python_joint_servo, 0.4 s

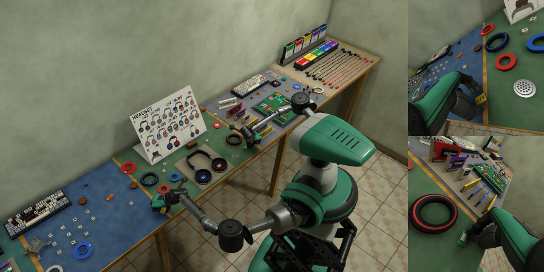R joints 105 45 -110 107 73 -107 154, 470 -247 15, 2 0 -100, -3 -100 0, 0, tips 15 39 124, 23 49 125, 6 49 125, -10 41 61, -22 40 55. L joints 103 61 -107 83 68 -47 44, 636 374 24, 1 0 -100, -99 -17 -1, 34, tips 15 -23 124, 24 -71 125, 7 -72 125, -10 -40 66, -22 -39 60. Torso joints 220. Base. Camera -40 1058 1426, 38 -61 -70, -85 -53 0
right.servo_j([1.829, 0.777, -1.916, 1.870, 1.270, -1.868, 2.690])
right.gripper.move(0.000)
right.move_thumb(0.015, 0.039, 0.124)
right.move_index(0.023, 0.049, 0.125)
right.move_middle(0.006, 0.049, 0.125)
right.move_ring(-0.010, 0.041, 0.061)
right.move_little(-0.022, 0.040, 0.055)
left.servo_j([1.802, 1.061, -1.875, 1.456, 1.184, -0.817, 0.776])
left.gripper.move(0.034)
left.move_thumb(0.015, -0.023, 0.124)
left.move_index(0.024, -0.071, 0.125)
left.move_middle(0.007, -0.072, 0.125)
left.move_ring(-0.010, -0.040, 0.066)
left.move_little(-0.022, -0.039, 0.060)
torso.move(0.220)
base.move(0.000, 0.000, 0.000)

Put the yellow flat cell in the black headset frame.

right.servo_j([1.826, 0.776, -1.921, 1.867, 1.268, -1.867, 2.689])
right.move_thumb(0.015, 0.044, 0.123)
right.move_index(0.023, 0.048, 0.125)
right.move_middle(0.006, 0.049, 0.124)
right.move_ring(-0.010, 0.042, 0.061)
right.move_little(-0.021, 0.040, 0.056)
left.servo_j([1.782, 1.053, -1.876, 1.447, 1.170, -0.799, 0.787])
left.move_thumb(0.015, -0.022, 0.124)
left.move_index(0.023, -0.071, 0.125)
left.move_middle(0.007, -0.071, 0.125)
left.move_little(-0.021, -0.039, 0.059)
